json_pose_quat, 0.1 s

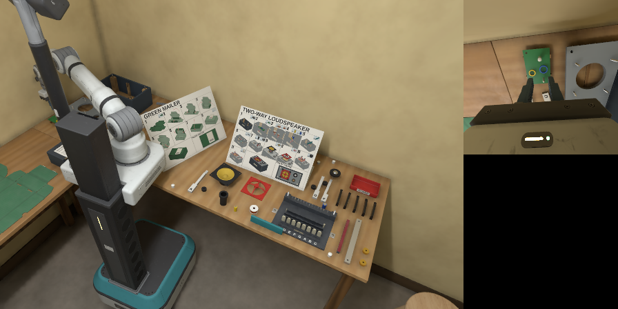R 299 663 899, 0 -1 -100, 99 -12 0, 30. Base. Camera -787 -756 2012, 69 24 -68, 37 -93 5
{"arm": {"position": [0.299, 0.663, 0.899], "rotation": [0.003, 0.749, 0.662, 0.000], "gripper": 0.030}, "base": [0.000, 0.000, 0.000]}

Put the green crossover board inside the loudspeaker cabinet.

{"arm": {"position": [0.293, 0.667, 0.897], "rotation": [0.001, 0.749, 0.663, -0.001]}}
